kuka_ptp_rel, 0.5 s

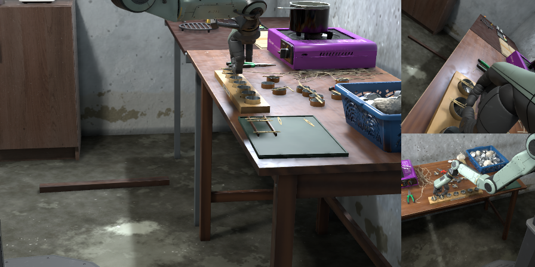R joints -16 28 60 37 -73 -71, 626 291 29, 1 4 -100, 15 99 4, 0, tips 22 46 129, 25 65 131, 8 53 85, -13 49 76. Torso joints 675. Camera 128 -1586 480, 19 93 -31, 98 -20 1

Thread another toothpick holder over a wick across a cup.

SET_thumb({thumb_x -0.3, thumb_y -5.4, thumb_z 0.8})
SET_index({index_x -1.0, index_y 6.0, index_z 0.1})
SET_middle({middle_x 0.0, middle_y 0.0, middle_z 1.8})
SET_ring({ring_x 0.0, ring_y 0.0, ring_z 1.8})
